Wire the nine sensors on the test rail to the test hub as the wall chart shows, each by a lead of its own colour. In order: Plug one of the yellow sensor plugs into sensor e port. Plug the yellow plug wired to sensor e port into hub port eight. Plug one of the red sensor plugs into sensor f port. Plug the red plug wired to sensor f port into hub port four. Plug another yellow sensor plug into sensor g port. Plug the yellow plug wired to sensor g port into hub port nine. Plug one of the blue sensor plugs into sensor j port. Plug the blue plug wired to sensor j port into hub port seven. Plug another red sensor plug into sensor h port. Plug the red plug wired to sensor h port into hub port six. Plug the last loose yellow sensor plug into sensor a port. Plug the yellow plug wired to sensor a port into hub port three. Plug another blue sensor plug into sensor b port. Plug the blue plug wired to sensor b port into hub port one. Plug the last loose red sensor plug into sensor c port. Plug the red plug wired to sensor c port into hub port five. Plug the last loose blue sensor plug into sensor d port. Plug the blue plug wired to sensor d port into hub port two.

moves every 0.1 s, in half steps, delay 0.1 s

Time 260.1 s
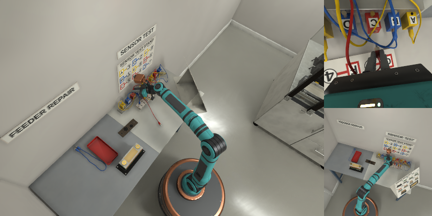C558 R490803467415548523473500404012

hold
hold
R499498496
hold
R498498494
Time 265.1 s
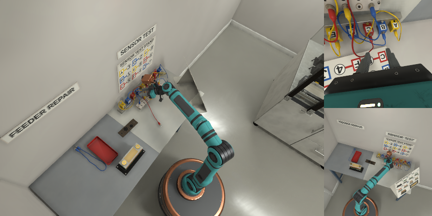C558 R505796458417553517475490404044

R580518418444508445500
R574526422447512442500
R571532427450516439500
R568534430454518438500
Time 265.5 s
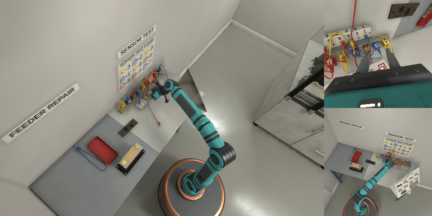C558 R518797444435576496466467412044

R566536437460520434500
R562538440463522433500
R560540445467524432500
R556542448471526431500
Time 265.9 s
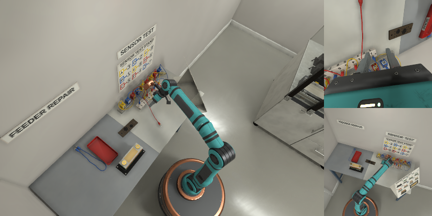C558 R527802435457589484449462423044

R553544452475526430500
R548546456477526430500
R545550459481524429500
R543556459482522432500
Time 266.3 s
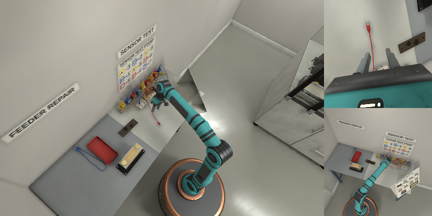C558 R537809427491596472426475438044

R539564460484516442500
R534570464484512455500
R523566471487506468500
R515552479488502480500
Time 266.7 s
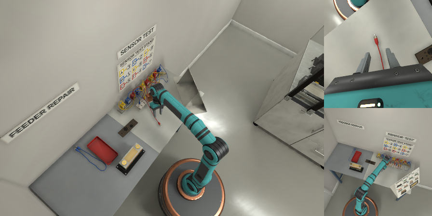C558 R543819421517591463415495448044

R509534487493500489500
hold
hold
hold
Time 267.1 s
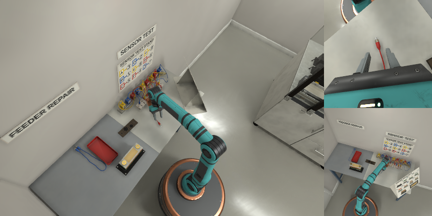C558 R544826419524588458414500449044

hold
R507512486500490500483
R511526472500482500500
R517536462
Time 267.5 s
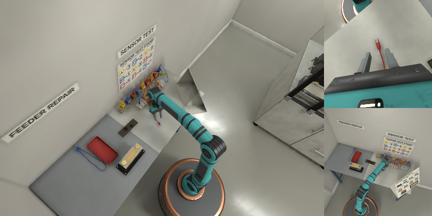C558 R545827418525587459415500447030

R521536461500488500500
R519534470
R517530477
R509524487
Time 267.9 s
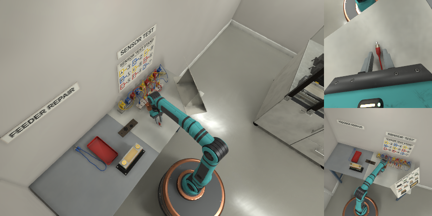C558 R547832413528587460419500442027

R506518492
hold
R501504498500500500473
hold
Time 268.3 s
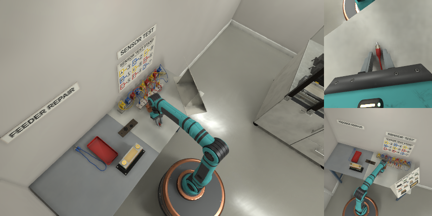C558 R548835412528587460419500442026

hold
hold
R501498498
R500484500503500503500
R499468504506500509500
